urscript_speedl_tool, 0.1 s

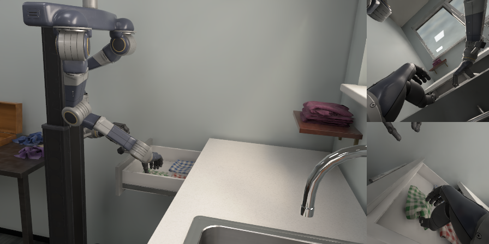R -127 620 1422, 9 95 29, 25 -30 92, 46, tips 15 17 124, 21 77 125, 4 77 126, -12 77 122, -28 80 109. L -279 509 1557, 85 47 -25, -45 88 13, 41, tips 15 -19 124, 21 -75 125, 4 -75 125, -13 -76 122, -27 -77 109. Base. Camera 1442, 1 25 97, 100 -5 0

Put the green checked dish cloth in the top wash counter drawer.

speedl(in_tool([-0.005, 0.021, -0.060, 0.00, 0.00, 0.00]), a=5) # right
rq_move(133) # right
set_thumb([0.000, 0.000, 0.000]) # right
set_index([0.000, 0.000, 0.000]) # right
set_middle([0.000, 0.000, 0.000]) # right
set_ring([0.000, 0.000, 0.000]) # right
set_little([0.000, 0.000, 0.000]) # right
speedl(in_tool([0.000, 0.000, 0.000, 0.00, 0.00, 0.00]), a=5) # left
rq_move(145) # left
set_thumb([0.000, 0.000, 0.000]) # left
set_index([0.000, 0.000, 0.000]) # left
set_middle([0.000, 0.000, 0.000]) # left
set_ring([0.000, 0.000, 0.000]) # left
set_little([0.000, 0.000, 0.000]) # left
set_base([0.000, 0.000, 0.00])
